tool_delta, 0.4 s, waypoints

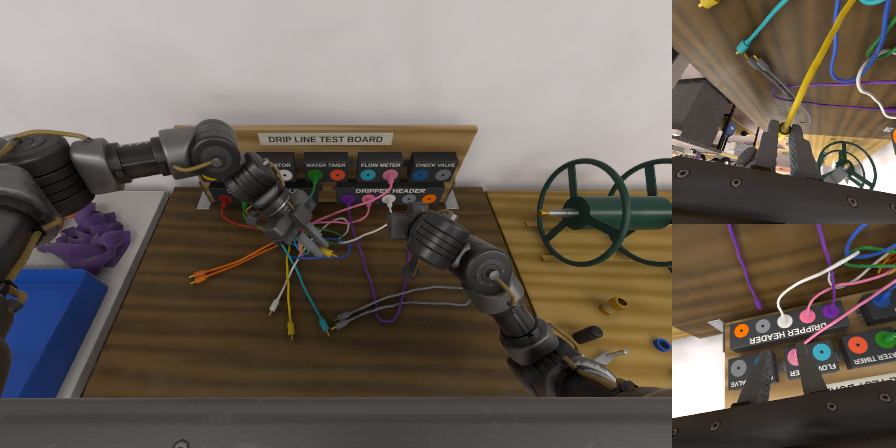R 158 525 396, 0 68 73, -100 1 -1, 29. L -35 540 325, 60 74 -28, 42 0 91, 14. Base. Head 0 54. Camera 725, 0 81 58, 100 0 0

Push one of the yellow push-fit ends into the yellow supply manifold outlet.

R500500500500500500500 L520511456474500471487 B500500500
